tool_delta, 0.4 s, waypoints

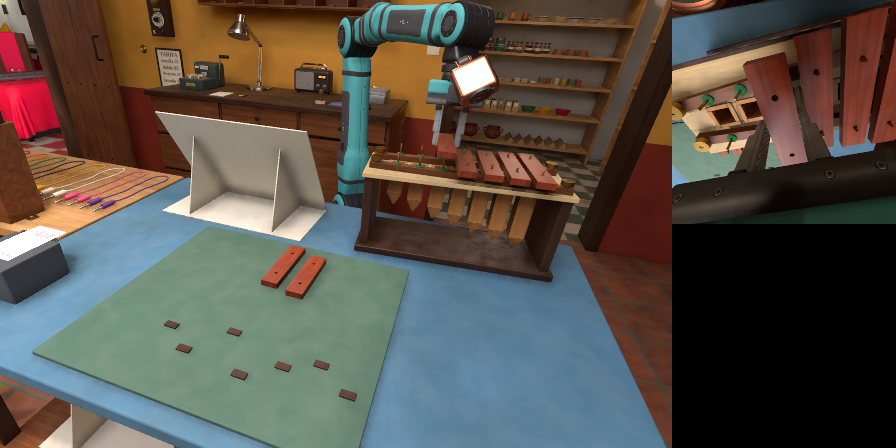R 251 203 795, -4 99 -16, 97 0 -23, 35. Base. Camera 1248, 2 47 88, 100 -4 0

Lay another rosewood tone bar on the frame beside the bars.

R502499507500500500495 B501499500
